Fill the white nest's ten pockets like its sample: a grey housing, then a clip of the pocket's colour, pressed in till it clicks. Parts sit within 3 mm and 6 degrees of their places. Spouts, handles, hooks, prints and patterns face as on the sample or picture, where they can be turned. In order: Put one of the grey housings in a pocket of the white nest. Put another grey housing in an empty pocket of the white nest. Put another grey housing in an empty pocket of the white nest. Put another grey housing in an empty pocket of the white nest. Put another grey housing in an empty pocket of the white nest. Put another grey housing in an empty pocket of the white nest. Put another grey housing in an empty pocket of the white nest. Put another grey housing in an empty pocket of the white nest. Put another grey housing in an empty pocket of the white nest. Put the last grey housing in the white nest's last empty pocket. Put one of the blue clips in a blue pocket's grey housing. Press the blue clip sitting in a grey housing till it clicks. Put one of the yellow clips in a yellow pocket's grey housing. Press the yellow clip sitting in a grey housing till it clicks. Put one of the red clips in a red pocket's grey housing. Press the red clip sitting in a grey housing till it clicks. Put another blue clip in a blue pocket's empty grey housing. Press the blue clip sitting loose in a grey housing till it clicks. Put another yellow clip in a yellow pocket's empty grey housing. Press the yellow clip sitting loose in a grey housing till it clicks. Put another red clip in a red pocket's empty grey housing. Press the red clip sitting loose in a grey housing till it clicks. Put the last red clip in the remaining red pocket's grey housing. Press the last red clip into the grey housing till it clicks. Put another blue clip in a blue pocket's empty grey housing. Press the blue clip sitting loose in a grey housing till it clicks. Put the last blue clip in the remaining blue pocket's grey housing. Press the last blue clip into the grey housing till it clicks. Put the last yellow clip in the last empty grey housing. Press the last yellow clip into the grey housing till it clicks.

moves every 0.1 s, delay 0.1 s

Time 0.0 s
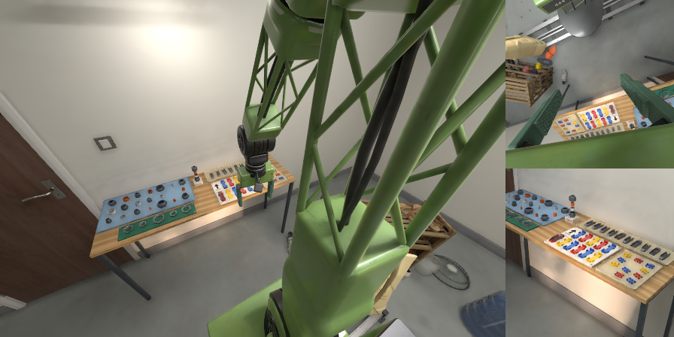C538 R505620355500600499407500464104e531467287

hold
R500501502
R499503506
R498509516
R497516529500499500500
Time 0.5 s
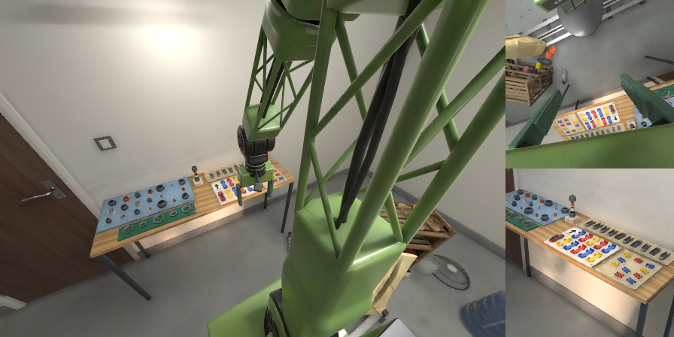C538 R505621359500600499407500464104e529467292

R496523541500498500500
R496526547
R496527549500499500500
R496527550501498500500
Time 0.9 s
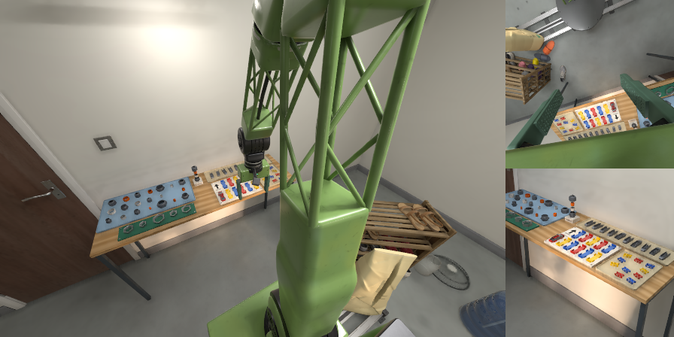C538 R503632377500600499407500462104e522472317

R495528550501498500500
R495527550501498500500
R495527551
R496528551501499500500
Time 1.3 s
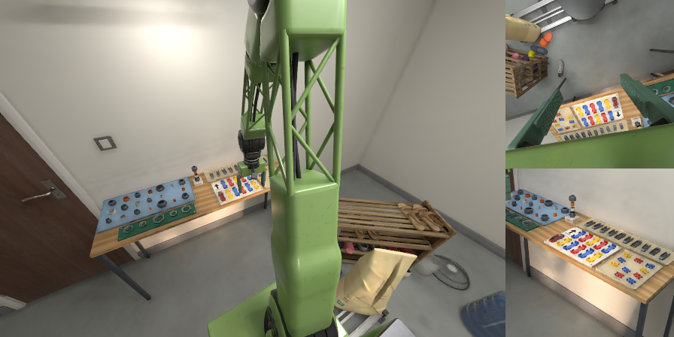C538 R501643398500600499408500460104e516480342

R496528550501498500500
R495527550
R495527550501498500500
R495528550
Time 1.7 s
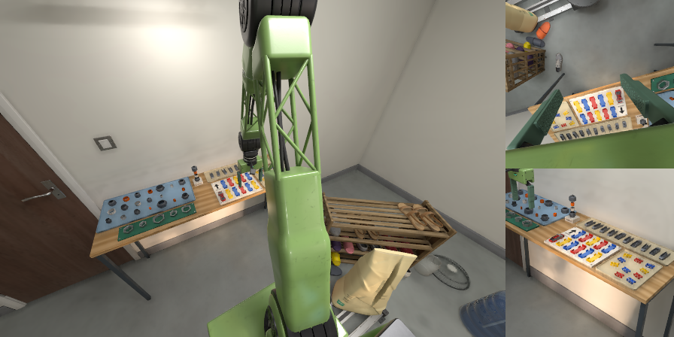C538 R498655420500600499409500458104e512492364

R496528550500498501500
R496527550
R496527550501498500500
R494527550
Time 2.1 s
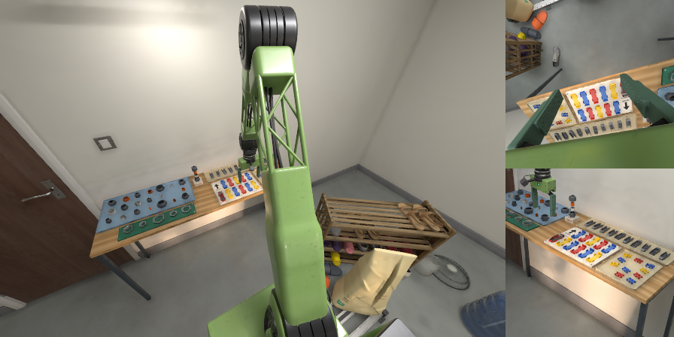C538 R496667441500600499410499455104e510505383

R495526548501498500500
R496523543
R497517532
R498510519
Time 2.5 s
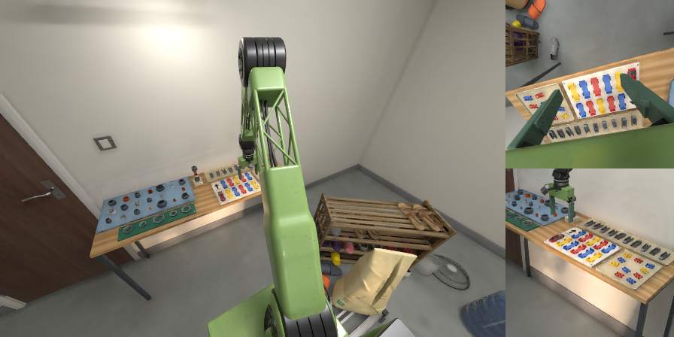C538 R494677458500600499411500454104e508517396

R499504508
hold
hold
hold
hold
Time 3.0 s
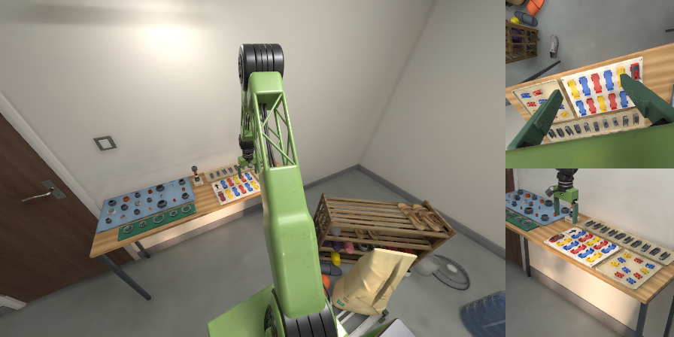C538 R494678461500600500411500454104e508519398

R498500503
R493500507500500500460
R483500518500500500460
R473500528500501500460
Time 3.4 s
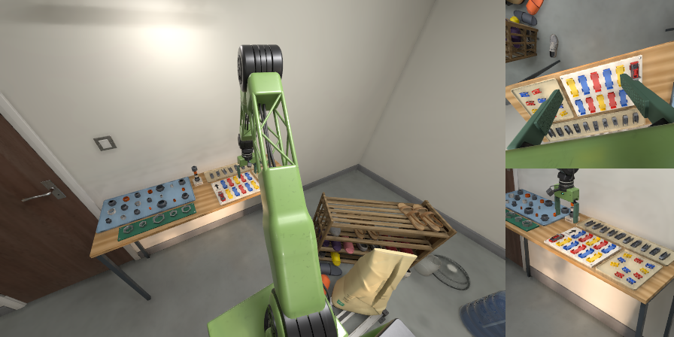C538 R490678464500600500411500454096e506520399

R465503537500501500460
R461507541501501500460
R459515543501502500500
R459523543
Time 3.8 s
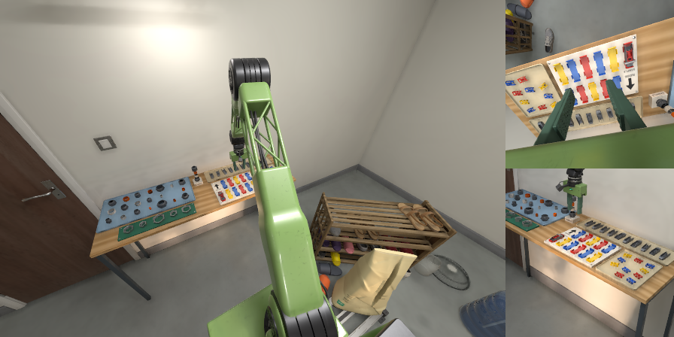C538 R474681481500600500410500456042e496531407

R459530544500501500500
R459533543500501500500
R459535543501502500500
R459535543501502501500
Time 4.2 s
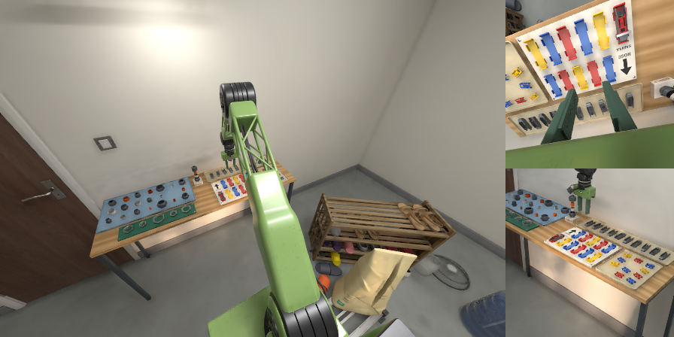C538 R457694499501600499409500458042e485553418

R459535544
R460535544501501501500
R461534542501502500500
R462533540
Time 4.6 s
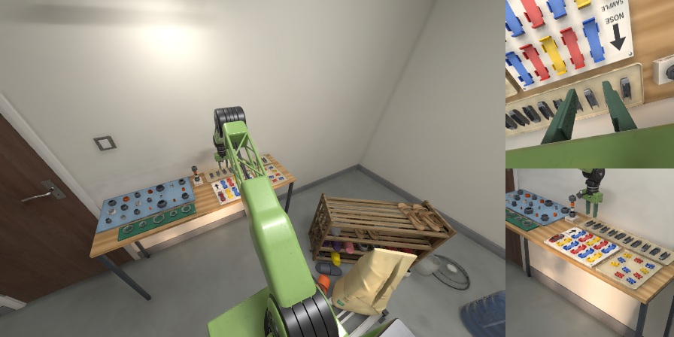C538 R441707514500600499409500459042e477573426

R466532536501501500500
R470532531501501501500
R479530523501501501500
R488529514
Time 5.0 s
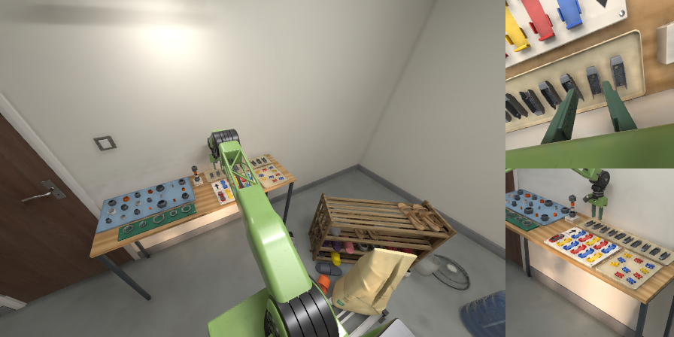C538 R427722529500600499408500461042e468608433

R495522507
R499513503
R500505501
hold
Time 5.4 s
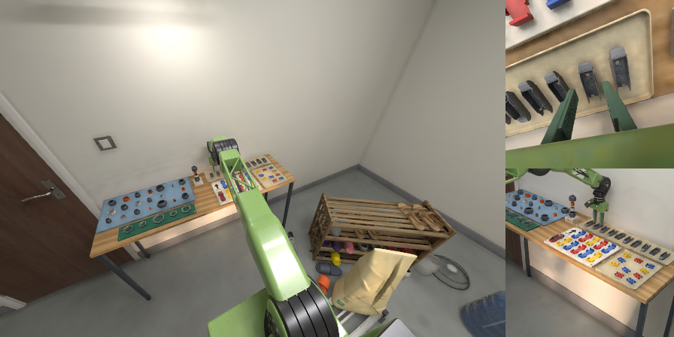C538 R425728531500600500408500461042e467616434

hold
hold
R500503500
R500506499
R500512499
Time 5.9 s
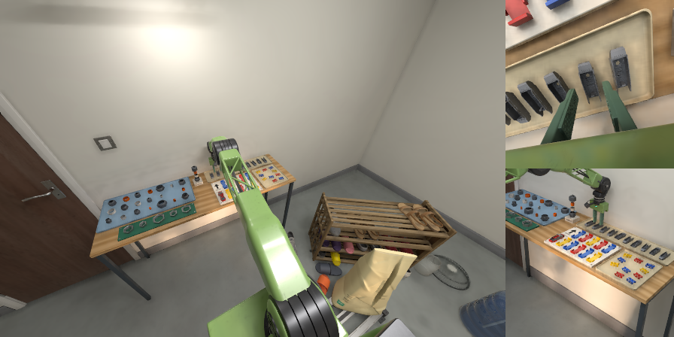C538 R425729531500600500408500461042e467617435

R500515499
R500514500
R500508500500500500478
hold
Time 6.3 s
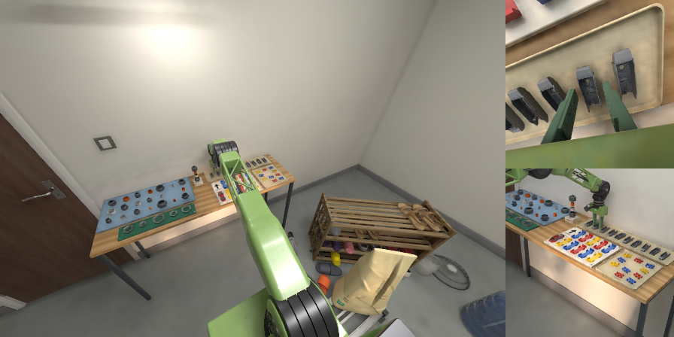C538 R425734530500600500408500461042e466620435

R500501501
hold
hold
hold
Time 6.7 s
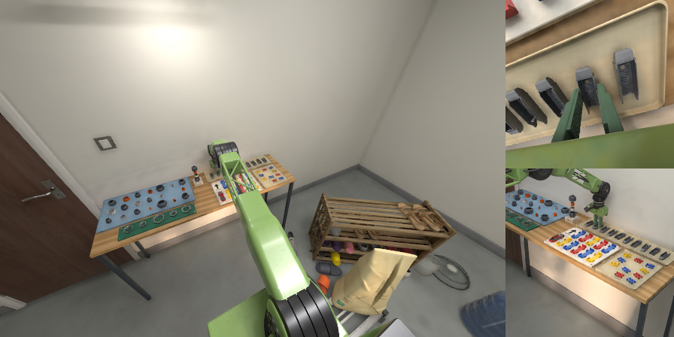C538 R425734531500600500408500461025e466621435

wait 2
R500496500
R500489500500501500500
R502478499500504500500
R506472498500509500500
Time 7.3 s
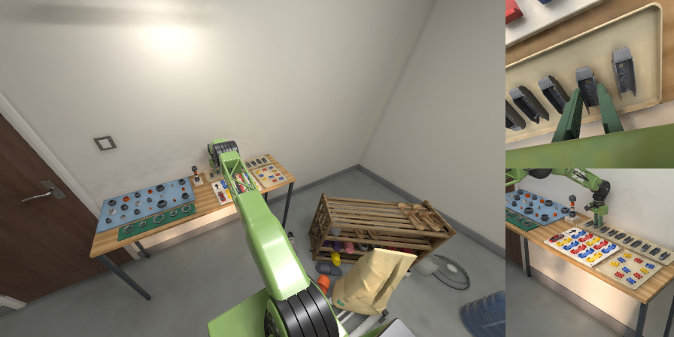C538 R426730530500600500407500464025e467617434

R514476495500522500500
R522488492500535500500
R526496491499542500500
R526498491499543500500
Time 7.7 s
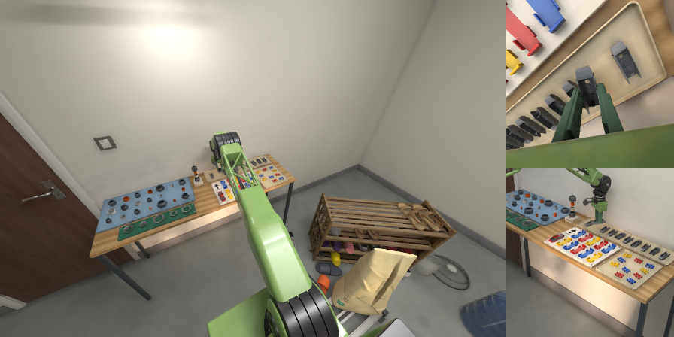C538 R432724528500600500400500500025e470606434

R526500491500543500500
R527499492500543500500
R527499491500543500500
R527500491500544500500
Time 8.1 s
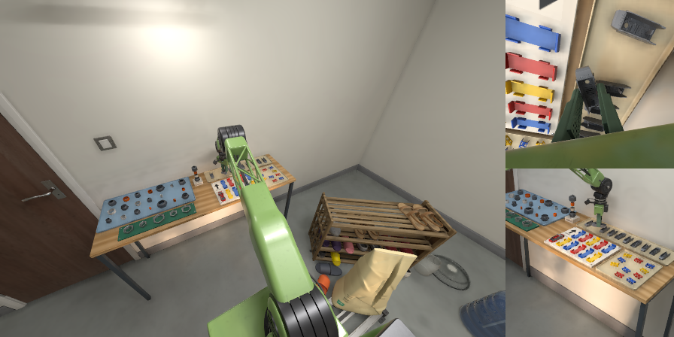C538 R444723525500600500420500559025e476597434

R527500490500544500500
R528500490500545500500
R528500491499545500500
R528500490499545500500
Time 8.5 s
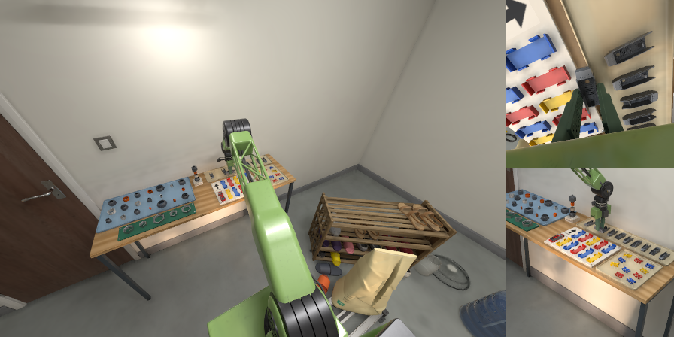C538 R455723521500600500473500596025e483589434

R528500491500545500500
R528499490500545500500
R527499491500545500500
R528501491499545500500
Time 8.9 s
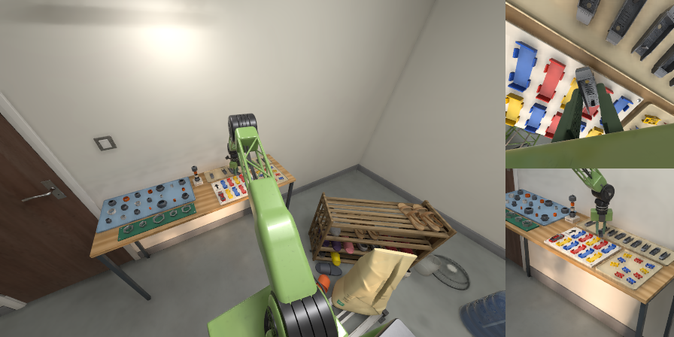C538 R469723517500600500545500589025e491582434

R527502491500543500500
R525504491500540500500
R518507494500529500500
R509508497499516499500
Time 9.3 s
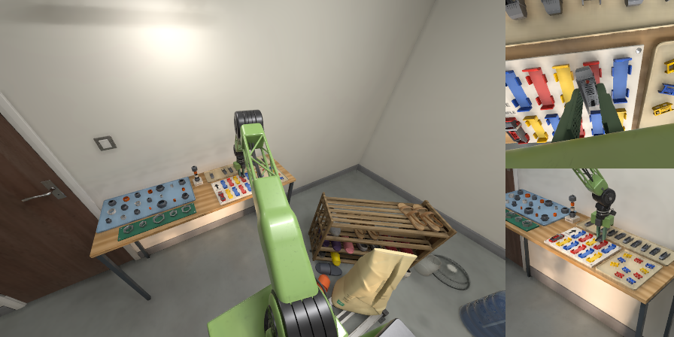C538 R479725513500600500586500552025e497579435

R503507499499506499500
R500504500
R500502500
R500500500501500500500
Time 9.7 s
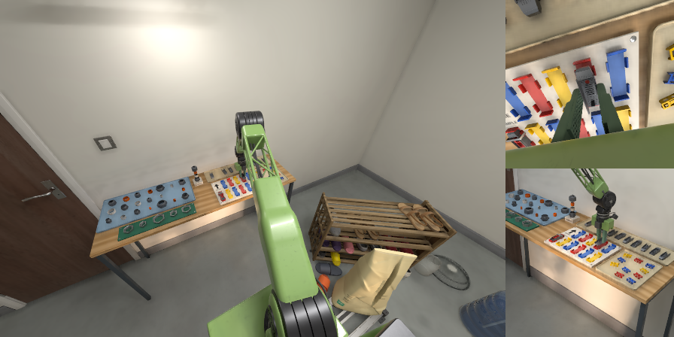C538 R480727513500600499588500547025e498580435

hold
hold
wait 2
R499503500
R499506500
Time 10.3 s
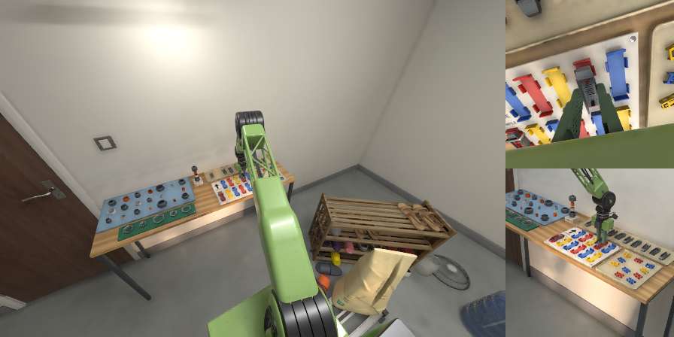C538 R480727513500600500588499547025e498580435

R499509500
R500510500
R500509500
R500507500
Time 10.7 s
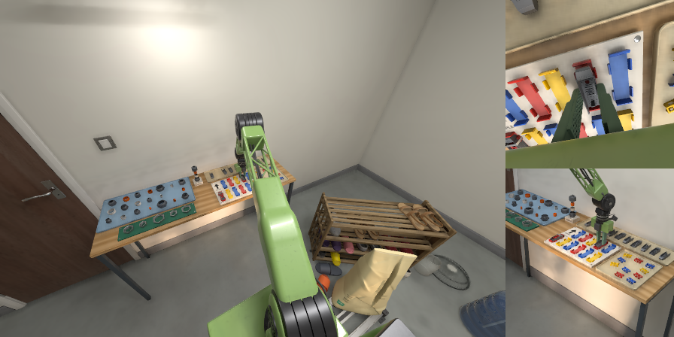C538 R480731513500600500588500547025e497583436

R500504500
R500503500500500501511
hold
hold
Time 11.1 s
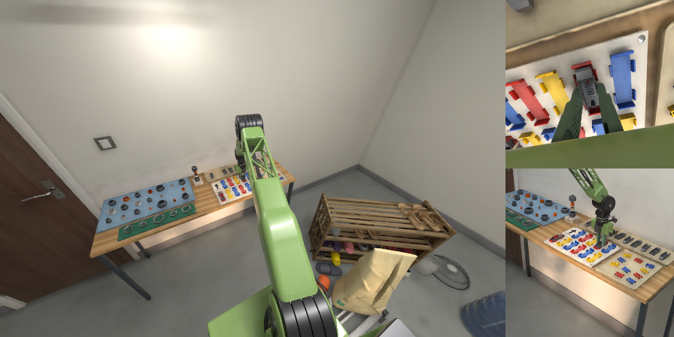C538 R480733513500600500588500547032e498584437

hold
hold
hold
R500495500
R500489500
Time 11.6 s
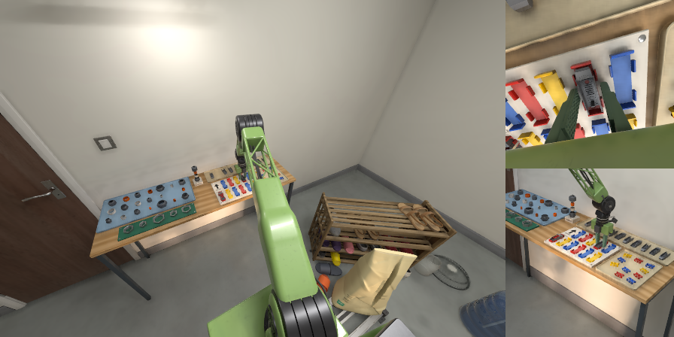C538 R480732513500600500588500547036e498584436

R496481501500495500500
R491479501500488500506
R481484503500475499500
R472493505500462499500
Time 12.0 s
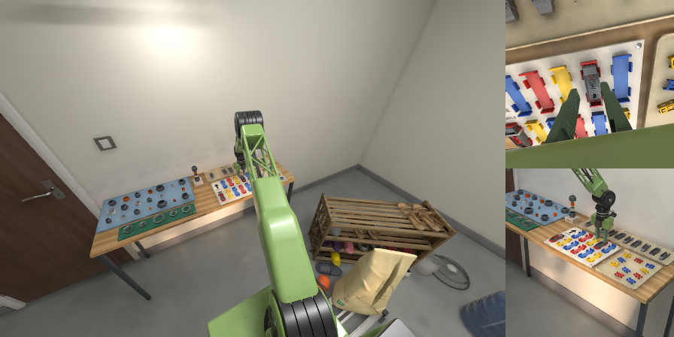C538 R475724514500600500578500563042e495579435

R466500506500456500500
R466500505500455500500
R467499506500455500500
R467500506500455500500
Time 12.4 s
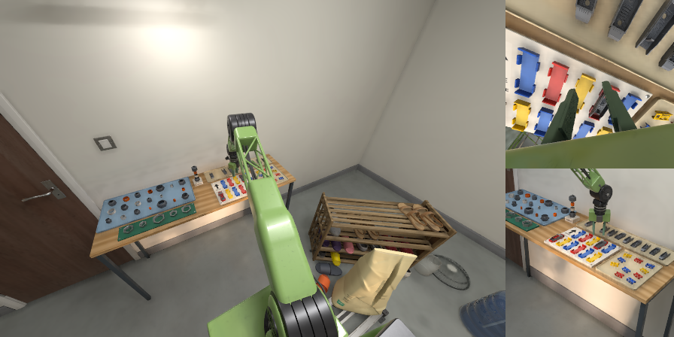C538 R461724516500600500523500597042e487583434

R466501506500455500500
R466500505500455500500
R466500505500455500500
R467500506500455500500
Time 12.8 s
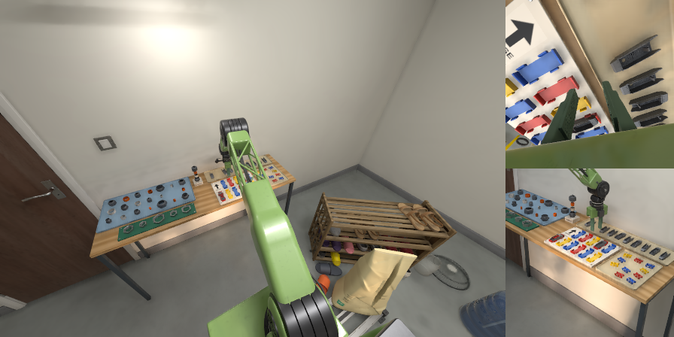C538 R447724518500600500458500591042e478589432

R467500506500455500500
R466501506500455501500
R467500505500455501500
R467500505500455500500
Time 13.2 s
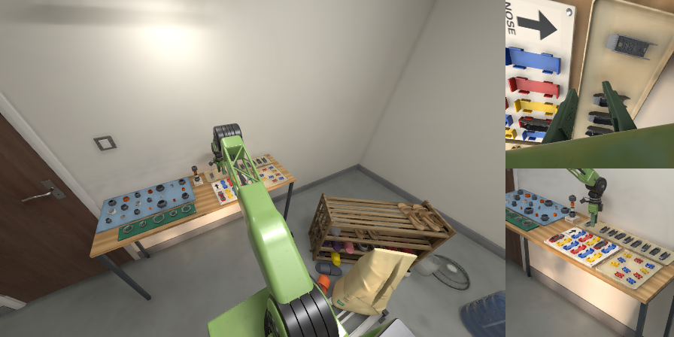C538 R433724520500600500411500546042e470596432

R466501505500455500500
R466501506500455500500
R468503506501456500500
R471505505501461500500
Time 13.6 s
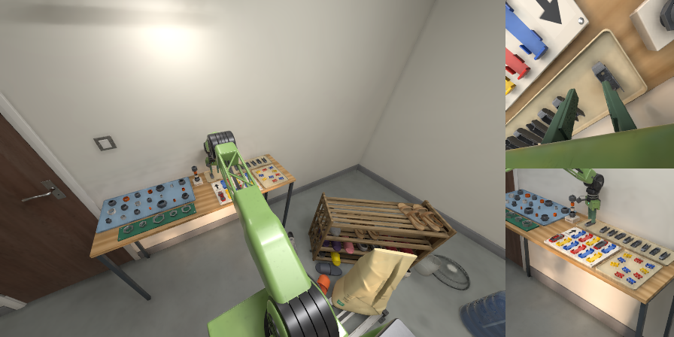C538 R418724522500600500402500481042e462606430

R481508503500474500500
R490509502500486501500
R497508500
R499503500500499500500
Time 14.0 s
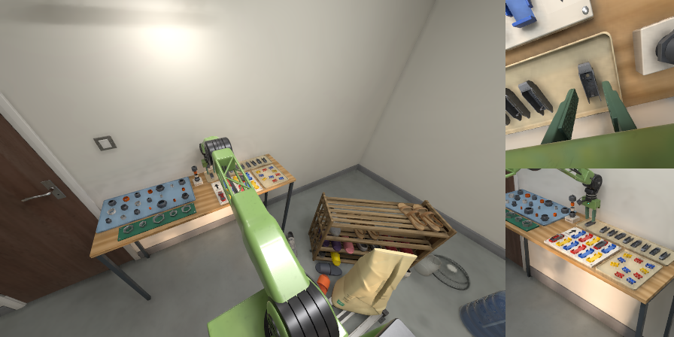C538 R413728523500600500410500456042e459613430

hold
hold
hold
hold
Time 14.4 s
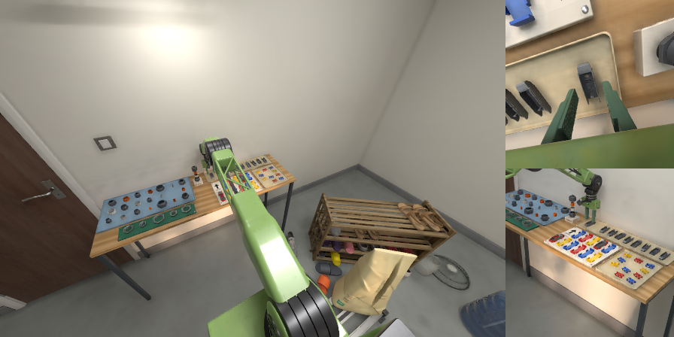C538 R413728523500600500410500456042e459613430

R501503500
R501506500
R501511500
R501515500
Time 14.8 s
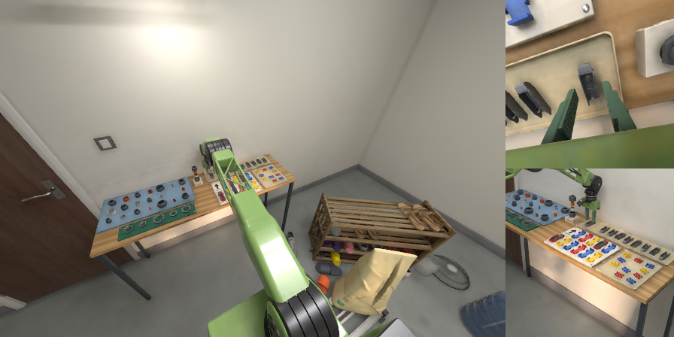C538 R413730523500600500410500456042e459615431

R501514500
R500509500500500500479
R499503501
hold
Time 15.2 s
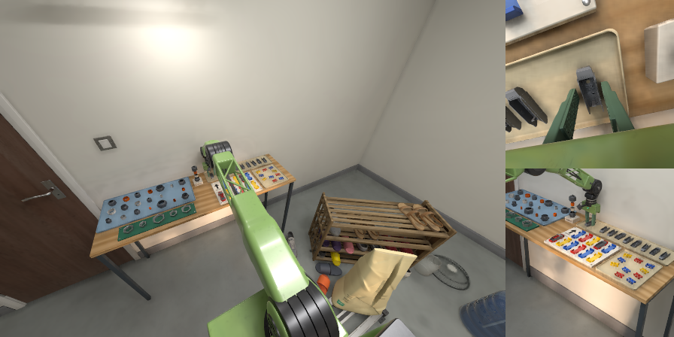C538 R413734523500600500410500456034e459618431

hold
hold
R500495500
R500489500
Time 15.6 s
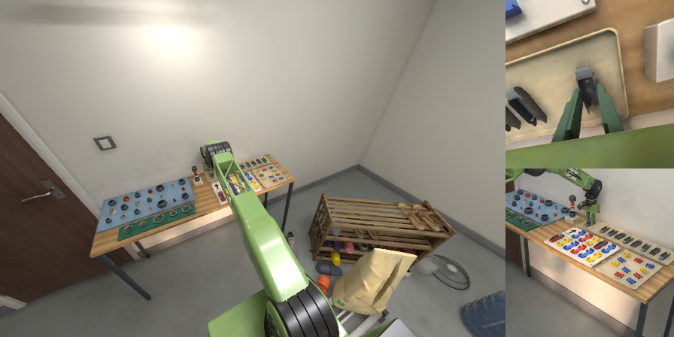C538 R413734523500600500410500456025e459618431

R502478499500504500500
R506472498500510500500
R515477496500523500500
R523488493500536500500
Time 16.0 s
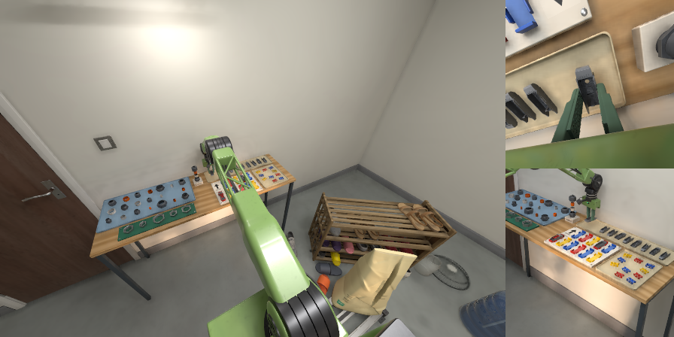C538 R416724523500600500404500472025e461607430

R526497492500542500500
R526498491500543500500
R527499491500544500500
R527500491499544500500
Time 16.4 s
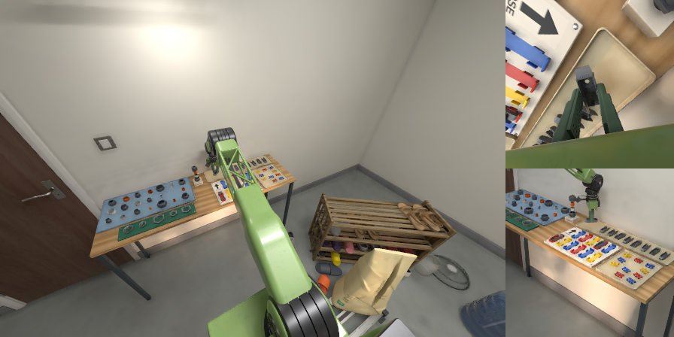C538 R427723519500600500406500535025e467597430

R526500492499544500500
R526500492500544500500
R527500492500543500500
R527499491500543500500
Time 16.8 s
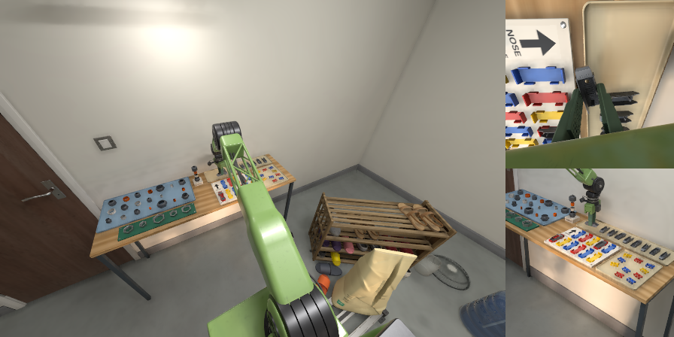C538 R437723516500600500440500580025e471591431

R526500491500544500500
R526500492500544500500
R527499492499544500500
R527500491499543500500
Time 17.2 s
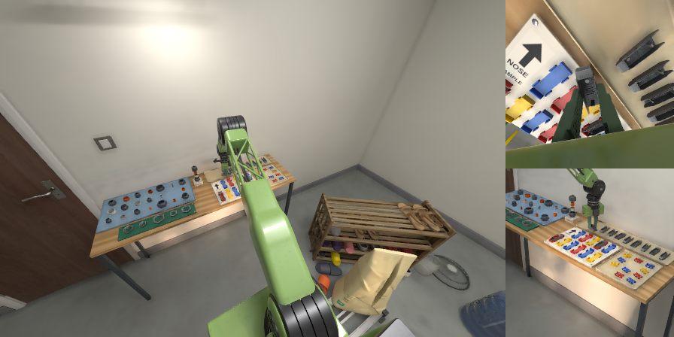C538 R450723512500600500508500600025e479583431

R526501491500543500500
R526500492500544500500
R526501492500544500500
R526503491500543500500
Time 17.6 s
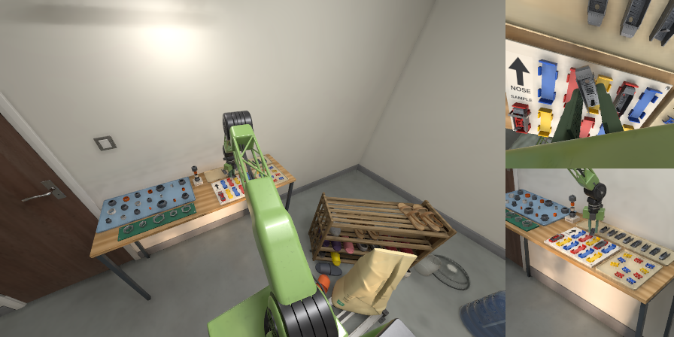C538 R461724509500600500566500575025e486578431

R521505493500534500500
R513507496499521500500
R506508498499510499500
R502506500
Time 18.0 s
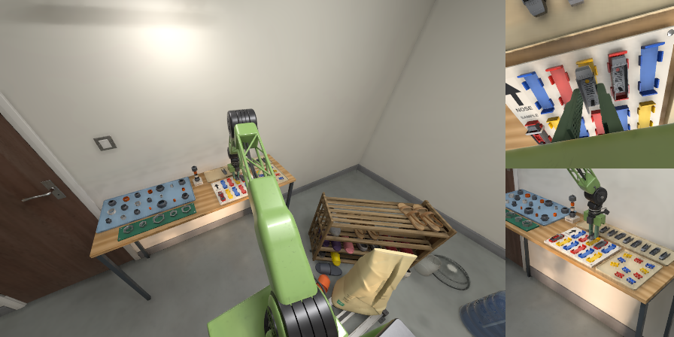C538 R468726507500600500588500547025e489577432

R500502500500501500500
hold
hold
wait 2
R500503500
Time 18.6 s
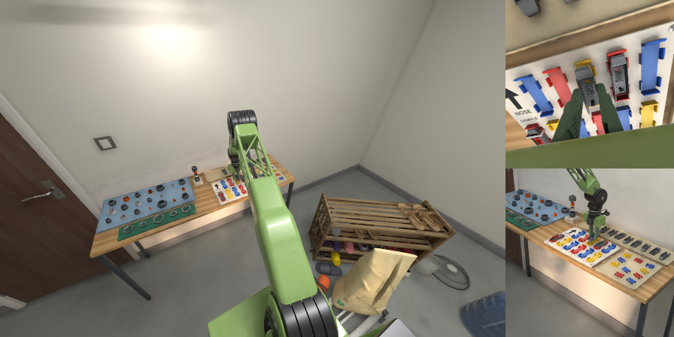C538 R468727507500600500589500546025e489578432

R500507500
R500510500
R500510500
R500508500
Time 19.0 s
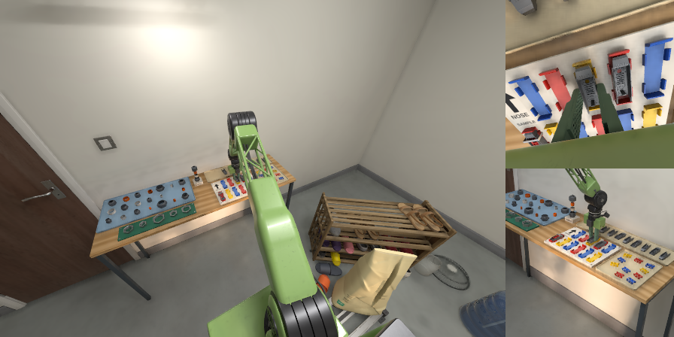C538 R468730507500600500589500546025e489581433

R500507500
R500504500
R500503500500500500511
hold
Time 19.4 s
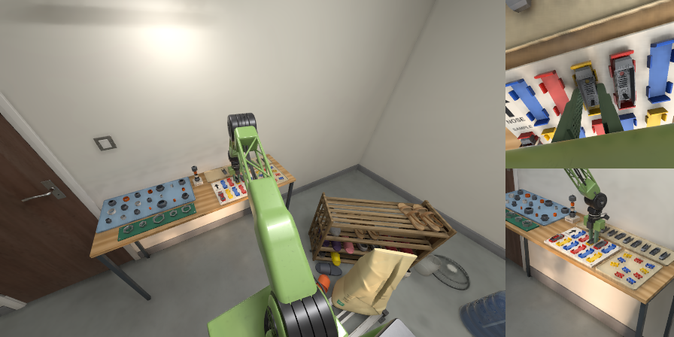C538 R468732507500600500589500547025e489582434

hold
hold
hold
hold
R500496500
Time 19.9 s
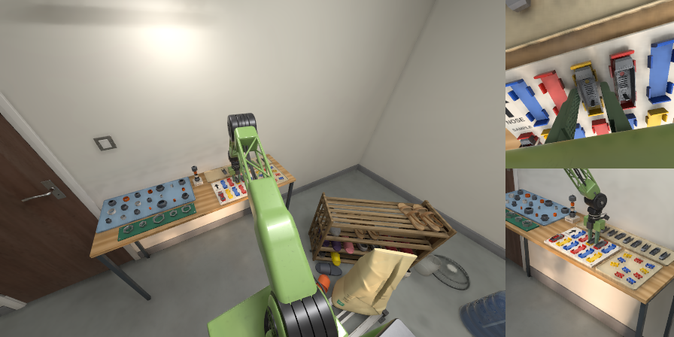C538 R468733507500600500589500547036e489582434

R500492500
R500484500
R500479500
R500481500
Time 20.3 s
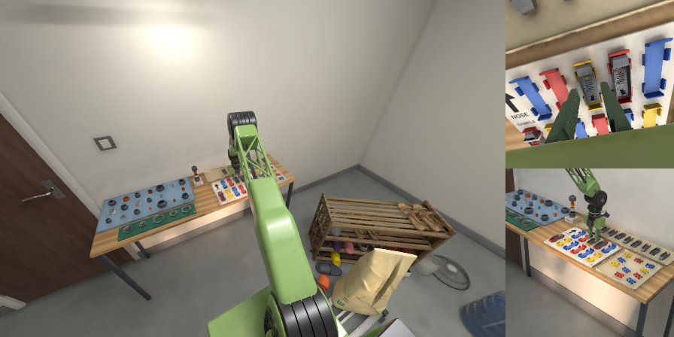C538 R468727507500600500589500547036e489578432

R500489500
R500496500
hold
hold
